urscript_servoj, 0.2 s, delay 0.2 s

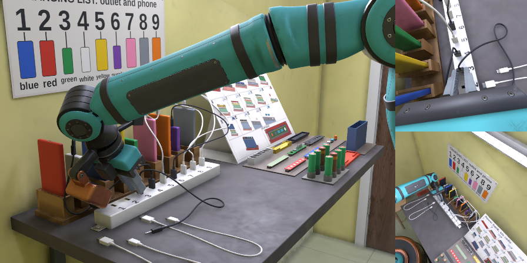R joints -33 12 99 -32 84 -60, 673 253 52, 11 -56 -82, -98 -19 0, 15. Base. Camera -55 753 384, 71 -67 -23, -69 -73 -1
servoj([-0.5707, 0.2118, 1.7252, -0.5605, 1.4719, -1.0542])
rq_move(221)
set_base([0.000, 0.000, 0.0000])

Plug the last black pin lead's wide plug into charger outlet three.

servoj([-0.5640, 0.2082, 1.7238, -0.5444, 1.4671, -1.0666])
rq_move(188)
